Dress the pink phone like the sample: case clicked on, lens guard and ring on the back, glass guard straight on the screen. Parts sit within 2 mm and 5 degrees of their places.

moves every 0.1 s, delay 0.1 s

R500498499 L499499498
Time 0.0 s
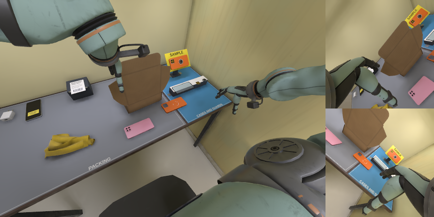C550 R573594337500600500457500590081t513490603i518589604m503590605e610502268 L467562331500600500543500410080t513510603i518411604m503411605e418502266

B500495506
R499498498 L500498499 B499482521
L502498500 B498468538
B498460548
B499459548
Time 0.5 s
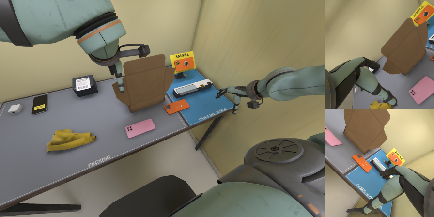C550 R574594338501600500457500590081t513490603i518589604m503590605e611502267 L468562331500600500543500410080t513510603i518411604m503411605e419502268

B499467539
B499481522
R491495496
hold
hold
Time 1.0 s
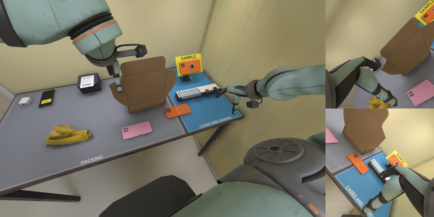C550 R572594337500600500457500590081t513490603i518589604m503590605e609501267 L466562330500600500543500410080t513510603i518411604m503411605e416501264

hold
hold
hold
hold
hold
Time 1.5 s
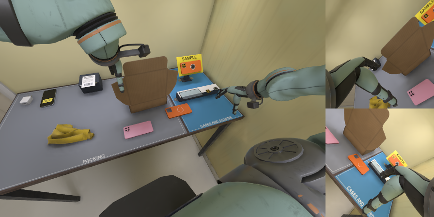C550 R573595337500600500457500590081t513490603i518589604m503590605e608502268 L467562331499600500543500410080t513510603i518411604m503411605e417501266

hold
hold
L501499498500500499500
L505501498499499496500
L508504496498497491500e496504501
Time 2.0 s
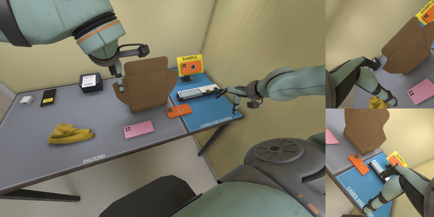C550 R573594337500600500457500590081t513490603i518589604m503590605e610502269 L468562331501600499543499410080t513510603i518411604m503411605e418502266

L511506492496496484500e493505500
L515507489494493477500e488508499
L520506486492490471500e485512500
L525502485490487465500e482514499
L529496485487483459500e479516497
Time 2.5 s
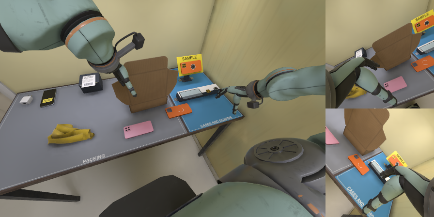C550 R573594337500600500457500590081t513490603i518589604m503590605e609502268 L478566325542590492549470418080t513510603i518411604m503411605e413505266

L529488485482478454500e476518495
L526477488478474449500e474520493
L520466493474470446500e474524493
L510458500468466443500e471528490
L495454509463464440500e472527487
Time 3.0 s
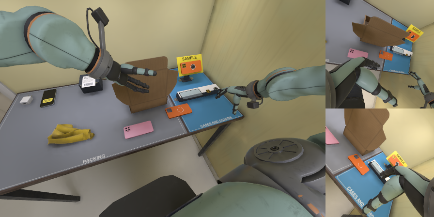C550 R573595337500600500457500590081t513490603i518589604m503590605e609502269 L494549322599506514510405472080t513510603i518411604m503410605e397518261

L478454518459463438500e473527484
L461459525455462436500
L444471528452462436500
L430487528451463435500
L422504523452463435500
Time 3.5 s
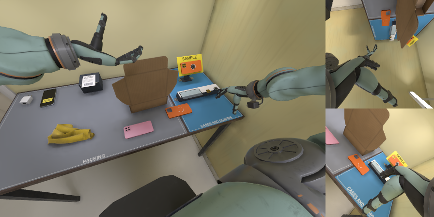C550 R573594337500600500457500590081t513490603i518589604m503590605e610502268 L473530336538464585417446514080t513510603i518411604m503410605e385528253

L418521515454463437500
L419536504457462439500
L424547492460461442500
L433553480463462447500
L443554470467462453500
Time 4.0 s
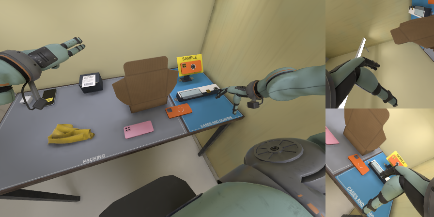C550 R573594337500600500457500590081t513490603i518589604m503590605e610502269 L424554338469555578435547441080t513510603i518411604m503410605e374542235

L453553463470463459500e492508474
L463548459473465465500e495508479
L471542457475467472500e495506480
L478535457478471478500e497504483
L484528460481475483500e497502484
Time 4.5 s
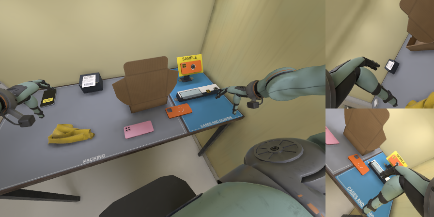C550 R573594337500600500457500590081t513490603i518589604m503590605e610502269 L406580318484595527508528404080t513510603i518411604m503410605e371545224

L488521465484479487500e499502489
L492515472488484490500e499501490
L495510480492488494500e499499493
L497505488495493497500e500501498
L499501494
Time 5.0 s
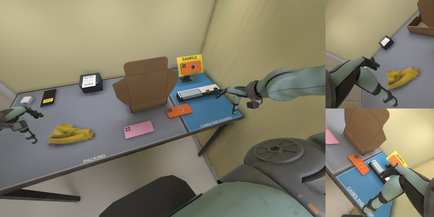C550 R573595338500600500457500590081t513490603i518589604m503590605e610502269 L401590302499600502542502409080t513510603i518411604m503410605e370546217

hold
L500498499499500500500
hold
hold
R499500499
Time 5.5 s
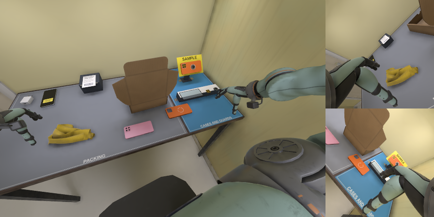C550 R573595338500600500457500590081t513490603i518589604m503590605e610502269 L401590301500600500543500410080t513510603i518411604m503410605e370546217

R495504501498498499500
R489511504496495497500
R482517507495494496500
R475521510495493495500
R469522513496493495500
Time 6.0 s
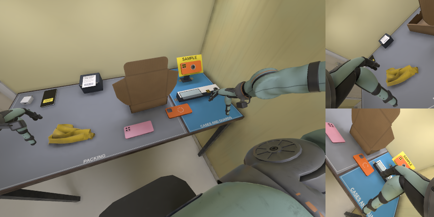C550 R567601340505600493450508586081t513490603i518589604m503590605e612507278 L401590301500600500543500410080t513510603i518411604m503410605e370546217

R464521516498494496500
R460518518501496498500
R459514519504500500500e498559538
R461510520505504501500e495564532 L500499499
R466506520505508503500e494565523
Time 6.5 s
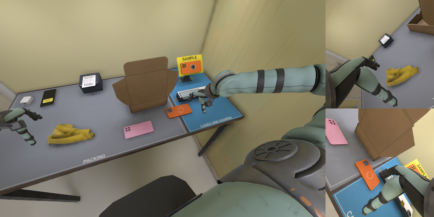C550 R546612350510599493446511583081t513490603i518589604m503590605e615534300 L401590301500600500543500410080t513510603i518411604m503410605e370546216

R472502520505511505500e491561516
R480499518505512505500e488555510
R488499513504512505500e489546504
R494500509503510504500e491535501
R497499506502507502500e493523500
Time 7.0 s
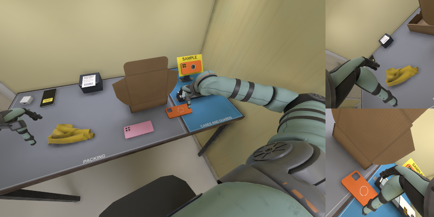C550 R534613361501600499465501594081t513490603i518589604m503590605e610568308 L401590301500600500543500410080t513510603i518411604m503410605e370546217

Re496511500
hold
hold
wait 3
R500497499
R501497498
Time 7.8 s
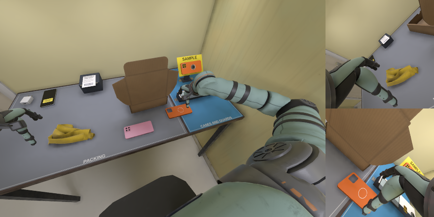C550 R533614362500600500468500595081t513490603i518589604m503590605e609571308 L401590301500600500543500410080t513510603i518411604m503410605e370546217

hold
hold
R500500500
R499510501500501501500
R499520502
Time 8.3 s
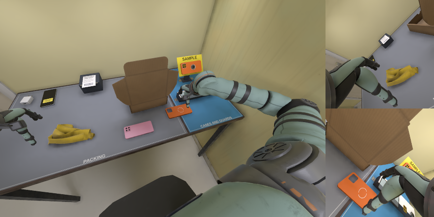C550 R533614362500600500468500595081t513490603i518589604m503590605e609572308 L401590301500600500543500410080t513510603i518411604m503410605e370546217

R498528504
R498531506
R498527506
R499519504
R500509501
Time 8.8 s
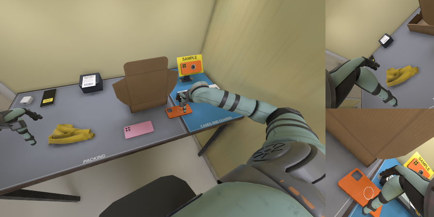C550 R532629364500600500469500595081t513490603i518589604m503590605e605581306 L401590301500600500543500410080t513510603i518411604m503410605e370546217

hold
hold
hold
hold
R499508499
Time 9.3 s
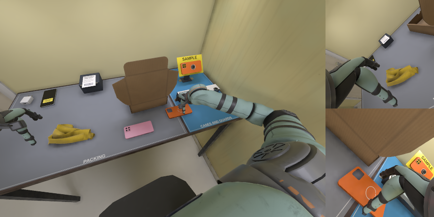C550 R532631365500600500469500595081t513490603i518589604m503590605e605583306 L401590301500600500543500410080t513510603i518411604m503410605e370546217

R498517499
R499517498
R499513498t500502501i500498501m500497500
R499510499t500508501i500492501m500492500
R500508499t500504501i500495501m500499500
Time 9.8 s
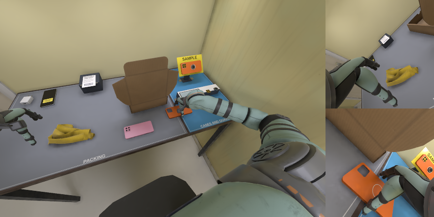C550 R531640365500600500469500595081t513491604i518588605m503588605e603587305 L401590301500600500543500410080t513510603i518411604m503410605e370546217

R501504499t500509502i500494501m500496500
Rt500504500i500497500m500496500
R500500499t500504500i500496500m500495500
Rt500498499i500501499m500495500
Rt500503501i500498501m500498501
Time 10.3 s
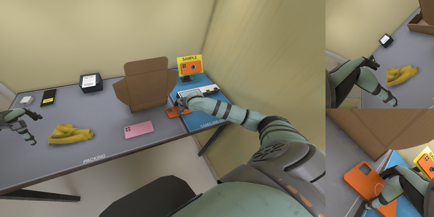C550 R531642365499600500469500595073t513497604i518582605m503584605e603589304 L401590301500600500543500410080t513510603i518411604m503410605e370546217

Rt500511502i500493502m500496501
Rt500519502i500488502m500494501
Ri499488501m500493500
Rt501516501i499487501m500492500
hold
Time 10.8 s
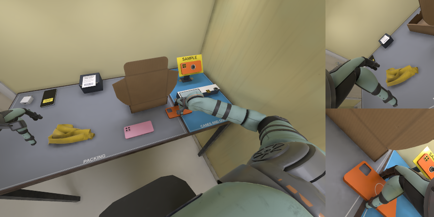C550 R531641365499600500469499595071t512499605i518582606m503583605e603589304 L401590301500600500543500410080t513510603i518411604m503410605e370546217

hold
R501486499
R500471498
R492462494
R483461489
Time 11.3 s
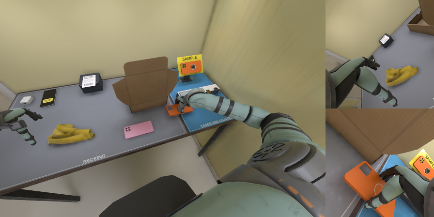C550 R531634364499600500469500595070t513499605i517581606m503582605e604586305 L401590301500600500543500410080t513510603i518411604m503410605e370546217

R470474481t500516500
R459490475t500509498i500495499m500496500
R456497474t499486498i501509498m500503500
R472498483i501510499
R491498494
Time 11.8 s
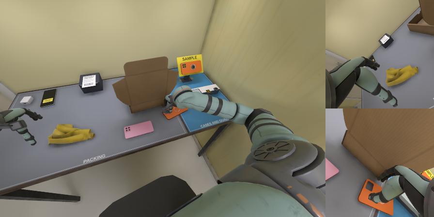C550 R512625353500600500469500595051t513511605i517572606m503576605e594589312 L401590301500600500543500410080t513510603i518411604m503410605e370546217

hold
Rt500498500
R503499501500499500500t500497500i500503500m500502500
R509501505500496500500
R517503509500493500500t500497500i500504500m500504500
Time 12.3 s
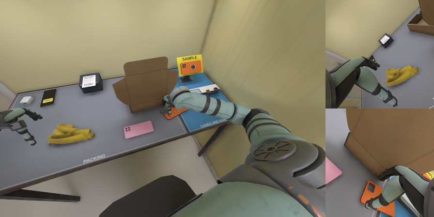C550 R512625354500600500467500595068t512499604i518580606m503580605e592590313 L401590301500600500543500410080t513510603i518411604m503410605e370546217

R524505513500490500500t500496500i500504500m500505500
R528506516500489500500
R527506516501489500500t501495500i500504500m500505500
R522506514501491500500
R513509510500494500500
